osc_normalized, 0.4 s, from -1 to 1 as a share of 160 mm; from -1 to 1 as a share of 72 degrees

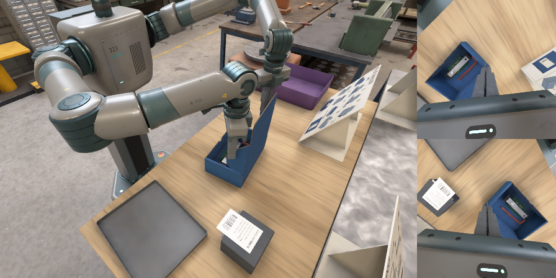R 679 -110 191, 1 0 -100, -59 81 0, 2. L 671 174 193, 1 0 -100, 53 85 0, 2. Base. Camera 866 -519 694, -40 59 -70, 83 55 -1

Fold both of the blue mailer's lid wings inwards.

[-0.103, 0.142, -0.028, 0.017, -0.062, -0.352, 0.99, -0.096, -0.146, -0.027, -0.015, -0.060, 0.348, 1.00, 0.000, 0.000, 0.000]
